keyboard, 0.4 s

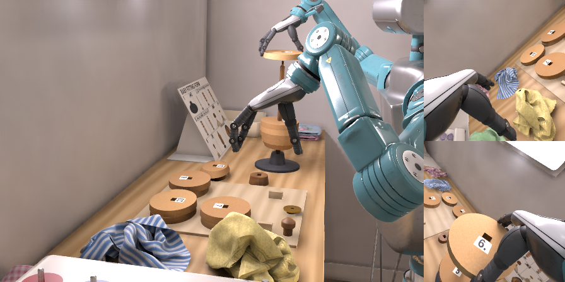R 241 111 1739, -1 98 -18, -99 -4 -13, 96, tips 16 -23 117, 21 115 119, 5 112 122. L 112 237 939, 0 100 0, 98 0 -22, 96, tips 15 12 123, 21 -106 124, 4 -106 125. Base. Camera 1289, 1 24 97, 100 -2 0

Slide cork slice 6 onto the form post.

R> f9 w1 k2 j1
